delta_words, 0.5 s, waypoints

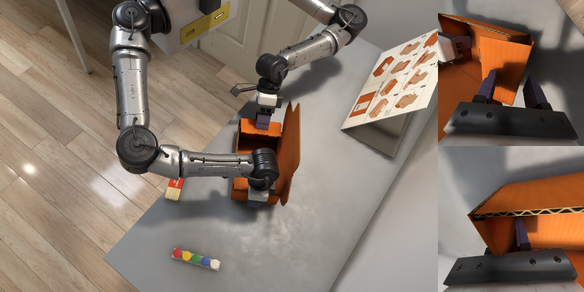R 164 1015 358, -2 98 -19, 11 20 97, 19. L 191 952 596, -6 83 -55, 10 55 83, 52. Base. Camera 1893, 5 88 47, 100 -6 0

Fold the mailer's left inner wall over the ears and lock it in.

R left 3 down 16 away 4 tipnear 1 close 4 L left 5 down 30 near 31 tipaway 15 tipright 1 close 8 B500500500
